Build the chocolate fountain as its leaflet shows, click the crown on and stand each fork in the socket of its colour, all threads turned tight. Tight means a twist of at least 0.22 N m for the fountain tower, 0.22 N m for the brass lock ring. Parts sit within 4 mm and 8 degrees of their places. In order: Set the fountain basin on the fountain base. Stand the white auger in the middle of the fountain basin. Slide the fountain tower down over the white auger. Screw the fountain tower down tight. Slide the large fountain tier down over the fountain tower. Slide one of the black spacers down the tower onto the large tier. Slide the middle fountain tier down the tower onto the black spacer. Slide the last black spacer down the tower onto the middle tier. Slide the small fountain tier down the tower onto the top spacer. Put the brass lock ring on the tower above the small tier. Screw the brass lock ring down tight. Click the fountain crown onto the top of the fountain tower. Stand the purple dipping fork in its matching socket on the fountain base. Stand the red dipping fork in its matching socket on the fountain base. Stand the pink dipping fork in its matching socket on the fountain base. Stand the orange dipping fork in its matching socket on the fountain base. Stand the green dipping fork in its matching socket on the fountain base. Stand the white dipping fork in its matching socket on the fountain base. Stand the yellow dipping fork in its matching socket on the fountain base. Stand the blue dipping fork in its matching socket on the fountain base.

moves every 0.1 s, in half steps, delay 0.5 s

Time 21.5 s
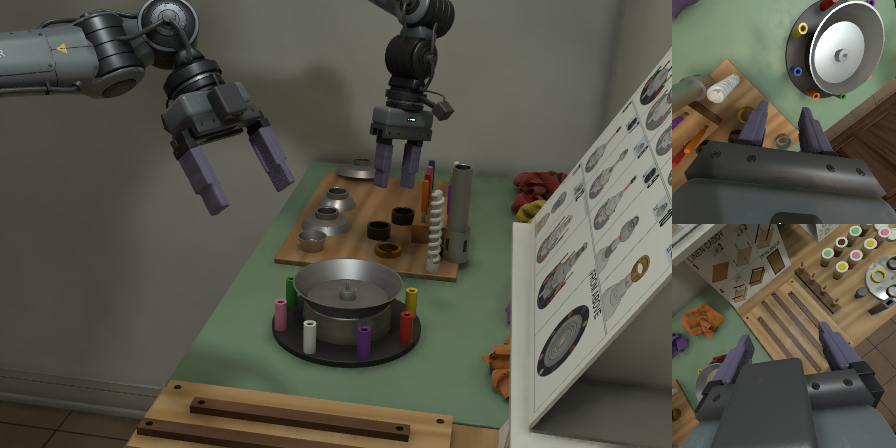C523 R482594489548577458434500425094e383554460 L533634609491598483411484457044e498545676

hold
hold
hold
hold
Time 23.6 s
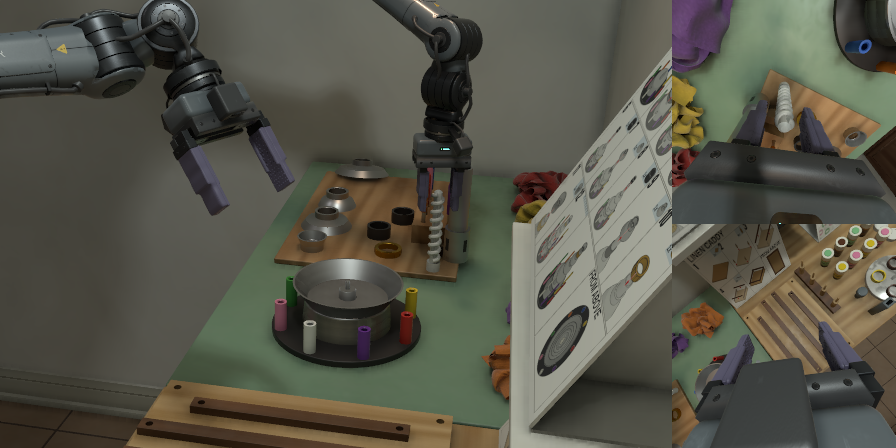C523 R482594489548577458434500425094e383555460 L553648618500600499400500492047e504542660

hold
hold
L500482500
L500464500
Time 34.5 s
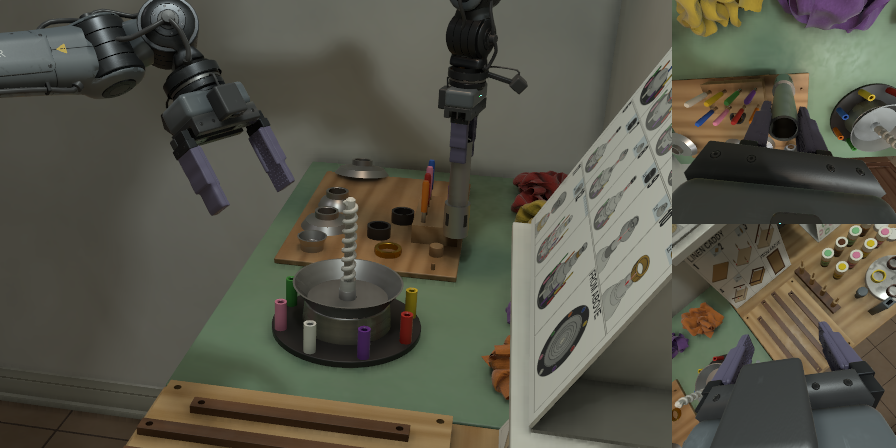C523 R482594489549577458434500425094e383554460 L561623627501600500461500408036e508527669

L426438412500474502500e510420449
L426440410500474502500e505414437
L424444410500476502500e500428434
L426446408500478500500e498448428
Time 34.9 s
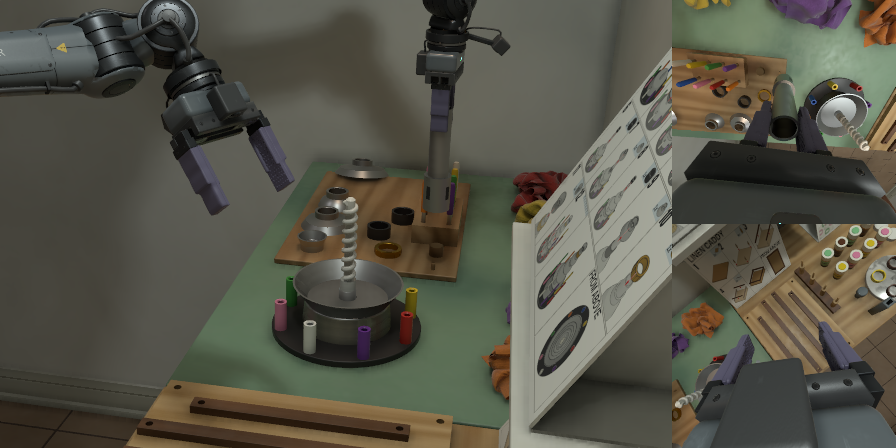C523 R482594489548577458434500425094e383554460 L549607612501600500474500403036e509517669

L426452408500482500500e494454426
L430458414500486500500
L442474431500492500500e491480437
L457488447500496502500e490478451
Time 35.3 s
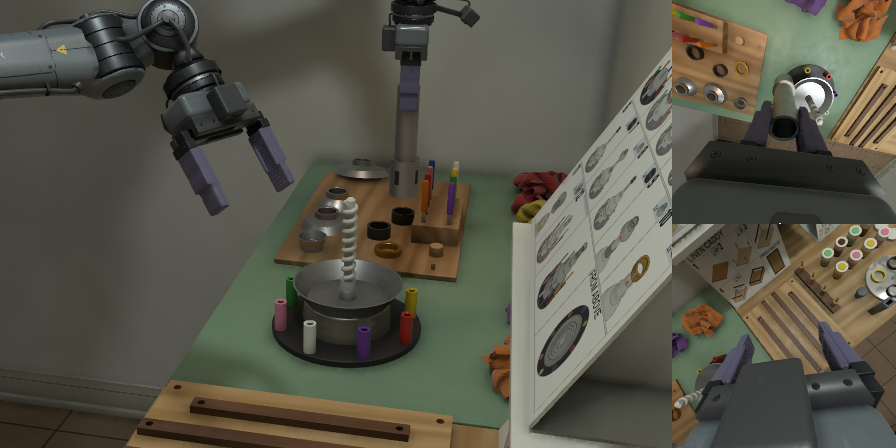C523 R482594489548577458434500425094e383555460 L531592590500600500496500400036e511495655

L478504472e493488468
L493512489e499502486
L498512498e499504494
Le500502500
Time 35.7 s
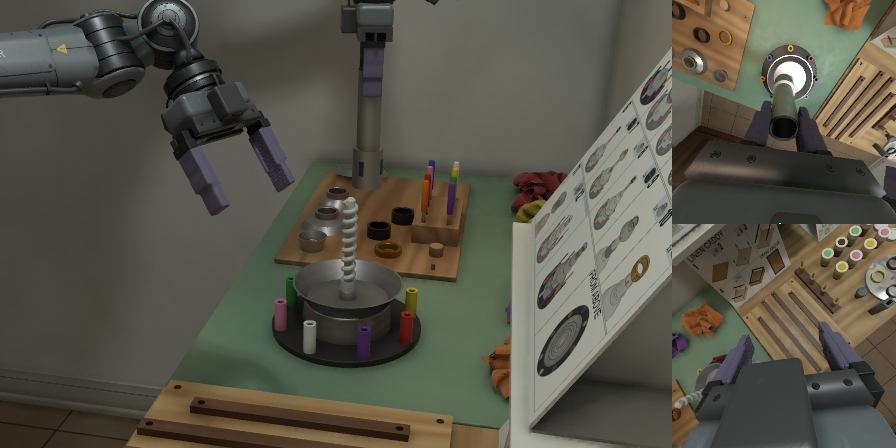C523 R482594489548577458434500425094e383555460 L517584573501600500506500400036e510489643

hold
hold
hold
L502500500
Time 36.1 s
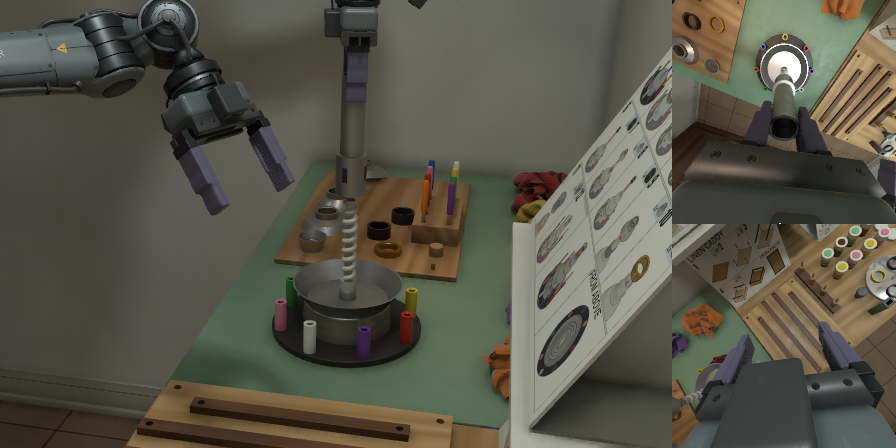C523 R482594489548577458434500425094e383555460 L512585568500600500507500400036e509487635

L504504498
L502510498
L500510498
L500510500
L500510500
L500510500
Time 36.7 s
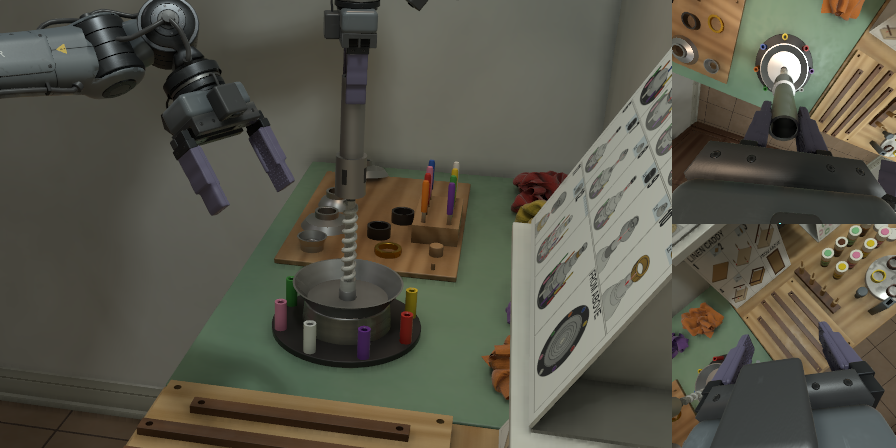C523 R482594489548577458434500425094e383555460 L513586568500600500507500400036e509487635

L500510500
L500508500
hold
hold
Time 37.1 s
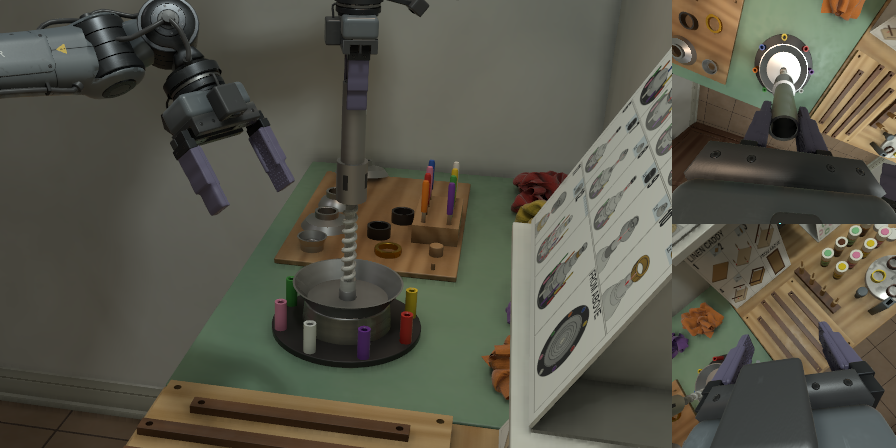C523 R482594489548577458434500425094e383555460 L513588567500600500507500400036e509489634

hold
L500516500
L500536500
L500552500
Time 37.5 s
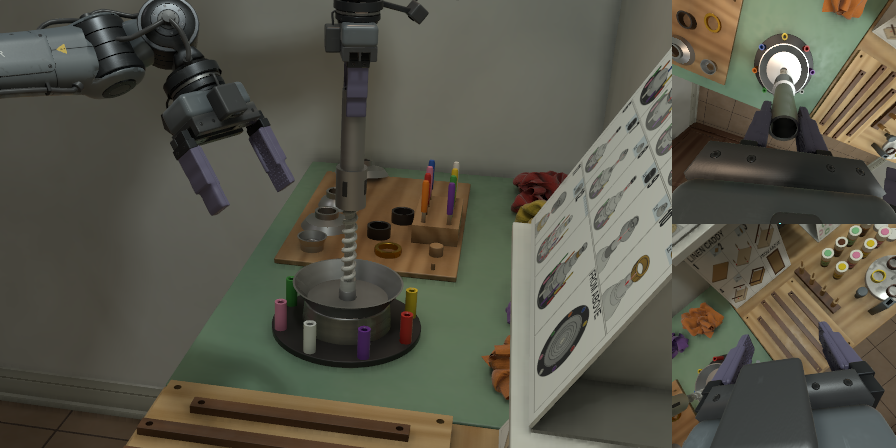C523 R482594489548577458434500425094e383555460 L513590567500600500507500400036e509490634

L500560500
L500564500
L500564500
L500562500e499534484
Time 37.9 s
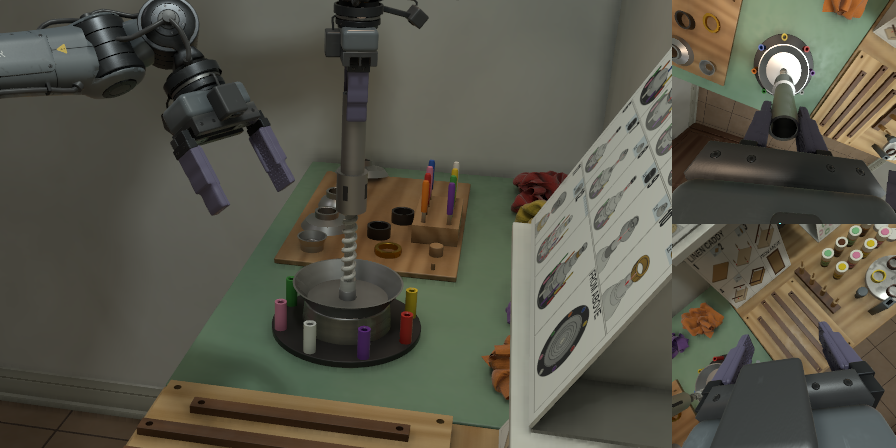C523 R482594489548577458434500425094e383555460 L513594567500600500507500400036e510493633

L500562500
L502558500
L500552500
L500534500
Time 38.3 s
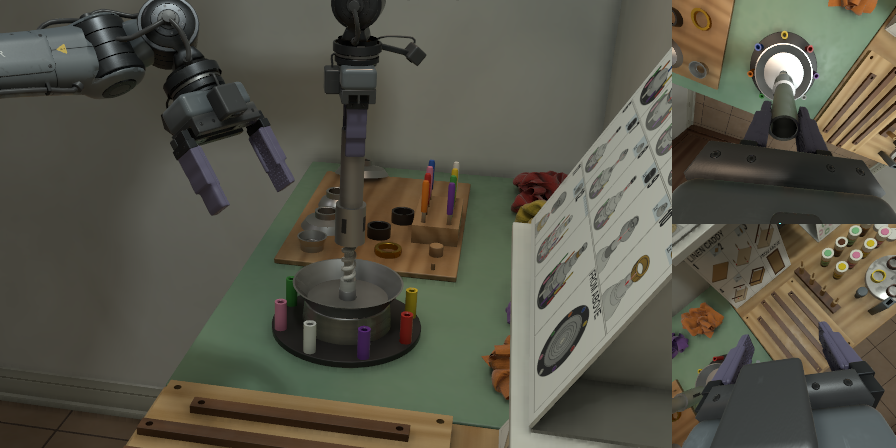C523 R482594489548577458434500425094e383555460 L513609567500600500507500400036e510502631

L500520500
hold
L500502500
hold
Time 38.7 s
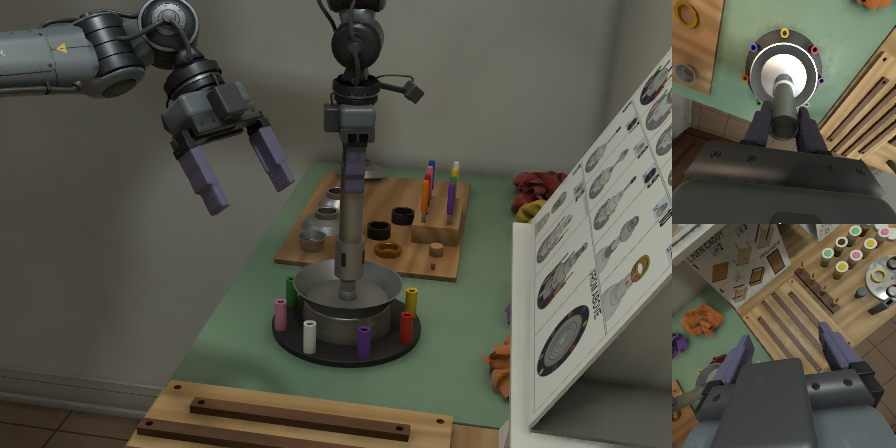C523 R482594489548577458434500425094e383554460 L513622567500600500507500400036e510510628

hold
hold
L500502500
L500506500
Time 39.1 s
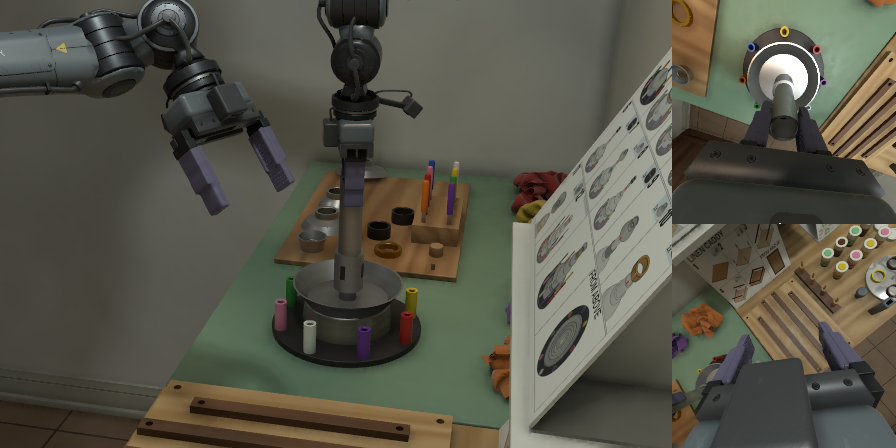C523 R482594489548577458434500425094e383554460 L513625567500600500507500400036e509512627

L500510500
L500510500
L500508500
L500508498
L500508498
L502508498498500498500
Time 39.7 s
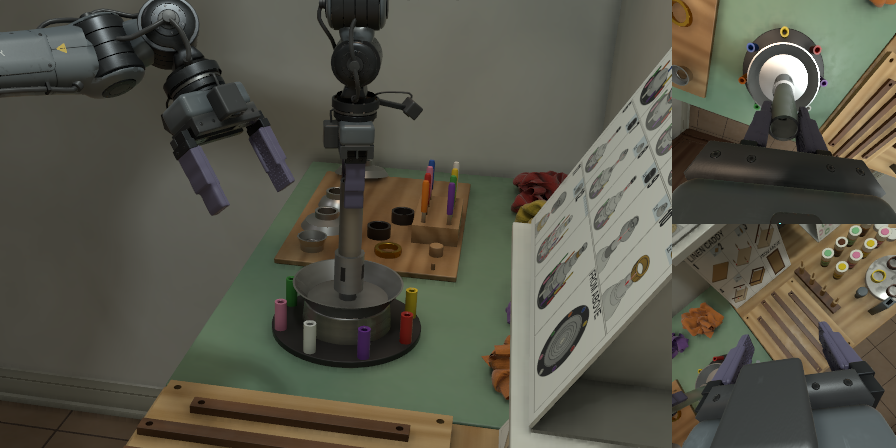C523 R482594489548577458434500425094e383554460 L513626567500600500507500400036e509513627

L502498498500500500500
hold
hold
hold
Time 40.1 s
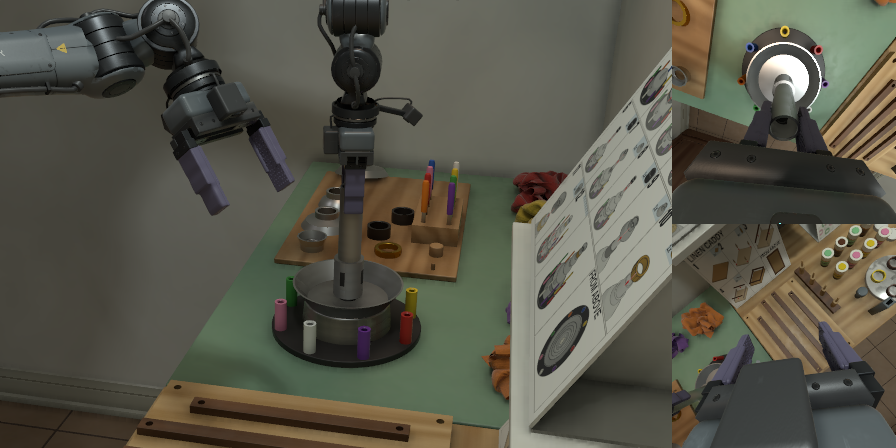C523 R482594489548577458434500425094e383554460 L513628568500600501507501400036e509515627

hold
hold
L502498496500526498504
L502498496500556498500
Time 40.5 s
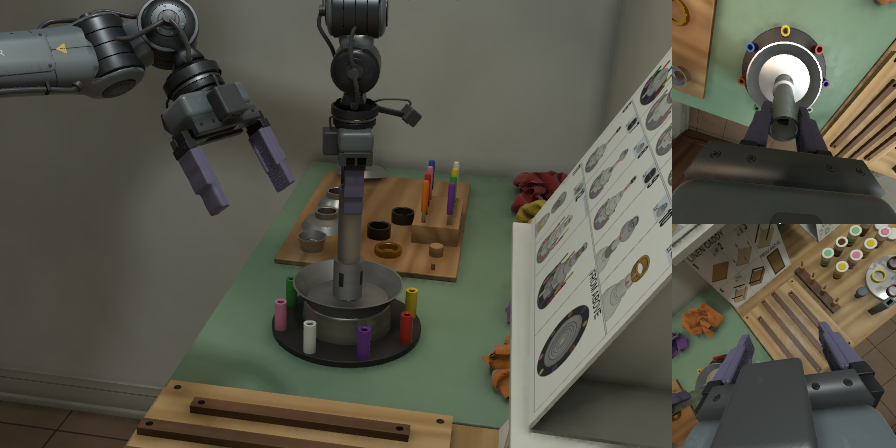C523 R482594489548577458434500425094e383554460 L513628568500600500507500400036e509515627

L502498496500582500500
L502498496500598500500
L502498498500604500500e496478482
L502498498500606498500e500496496
L502498498500606498500e500502502
L504498498500606500500e500500498
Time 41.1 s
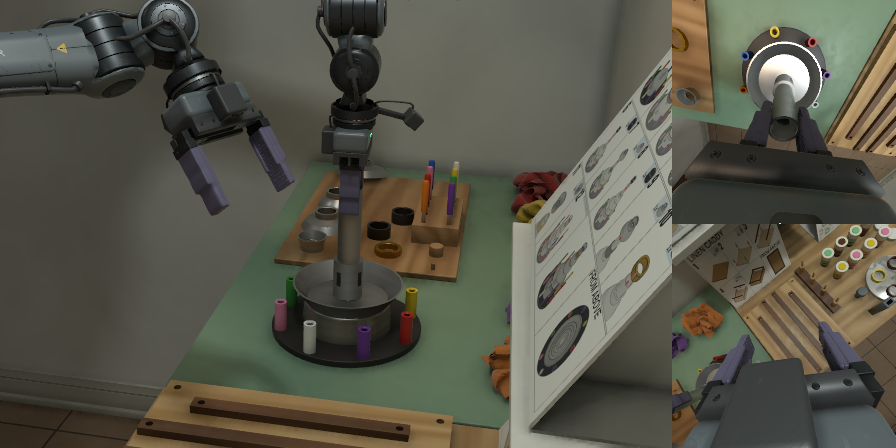C523 R482594489548577458434500425094e383554460 L513628568500600500478500402036e509513626

L504498498500606500500e498496498
L504498498500604500500e500500498
L504498500500604500500e502502500
L504498500498606500500e502498502
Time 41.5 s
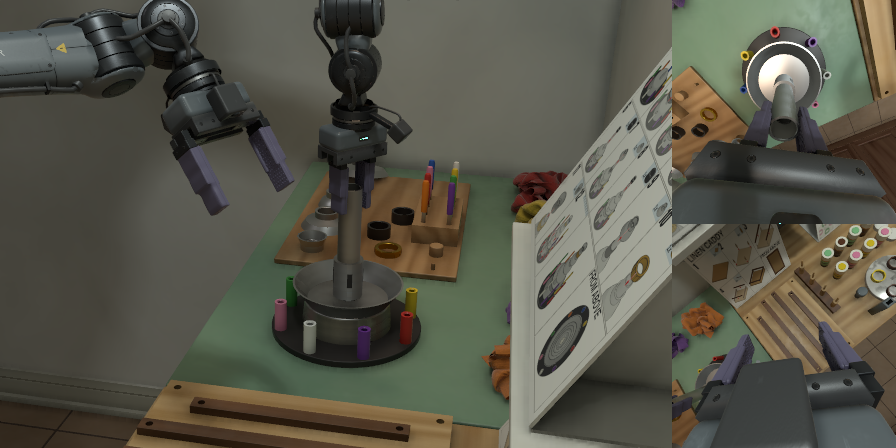C523 R482594489548577458434500425094e383554460 L513628567500600500415500448036e508509623

L506498499498606500500e502496500
L506498497500602500500
L506498497500586498500
L506498497500566498500
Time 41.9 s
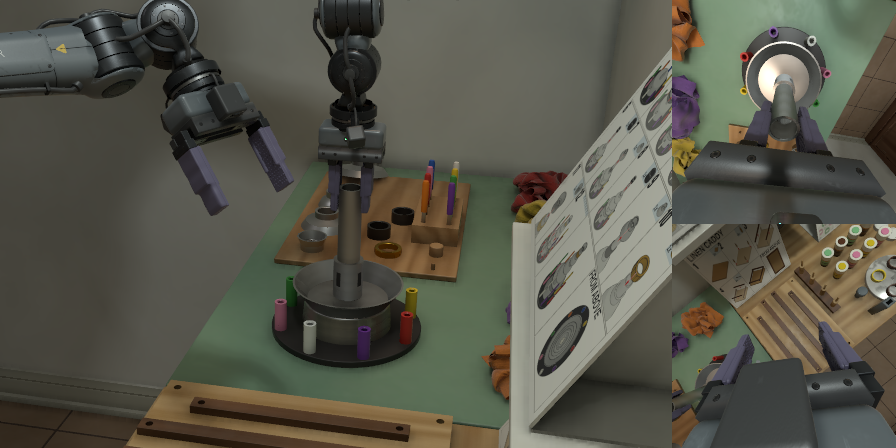C523 R482594489548577458434500425094e383554460 L512628567500600500404500526036e508510623

L508498497500536498500
L508498497500512498500
hold
hold
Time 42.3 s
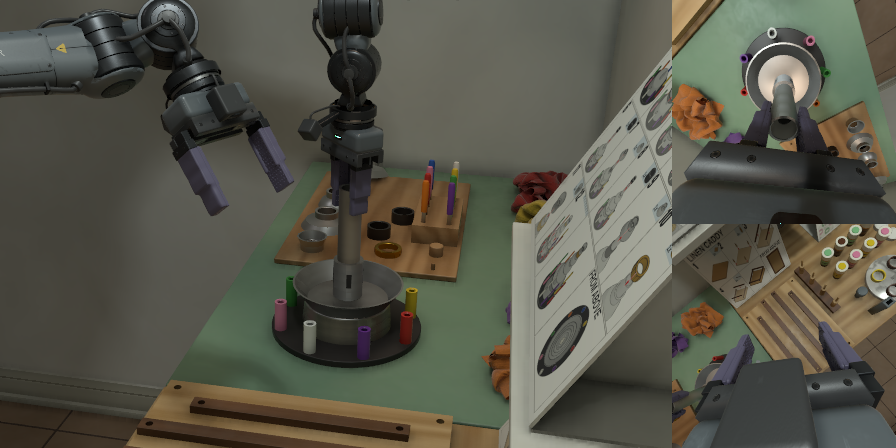C523 R482594489548577458434500425094e383554460 L512628568500600500457500590036e508507621

L502498500500500500500
hold
hold
hold
